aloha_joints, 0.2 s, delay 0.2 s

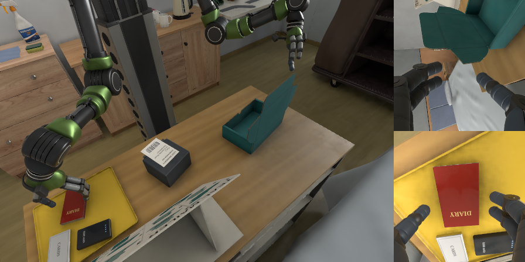R joints 46 10 94 -38 -90 -111, 354 -601 868, 0 0 -100, 49 87 0, 84, tips 0 -51 145, 12 50 147, -12 50 146. L joints 23 17 101 28 -108 -73, 608 255 1034, 48 -79 -38, -14 36 -92, 48, tips 0 33 146, 12 -32 147, -12 -32 146. Torso joints 669. Base. Camera 867 -492 1430, -52 46 -72, 71 70 -8
[0.408, 0.291, 1.754, 0.494, -1.880, -1.281, 0.38, 0.000, 0.033, 0.146, 0.012, -0.032, 0.147, -0.012, -0.032, 0.146, 0.806, 0.171, 1.638, -0.658, -1.571, -1.946, 0.67, 0.000, -0.051, 0.145, 0.012, 0.050, 0.147, -0.012, 0.050, 0.146, 0.669, 0.000, 0.000, 0.000]

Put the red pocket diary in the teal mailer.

[0.409, 0.291, 1.754, 0.494, -1.880, -1.281, 0.38, 0.000, 0.033, 0.145, 0.012, -0.031, 0.147, -0.012, -0.031, 0.147, 0.809, 0.164, 1.566, -0.659, -1.506, -1.899, 0.64, 0.000, -0.050, 0.145, 0.012, 0.049, 0.147, -0.012, 0.048, 0.146, 0.669, 0.000, 0.000, 0.000]
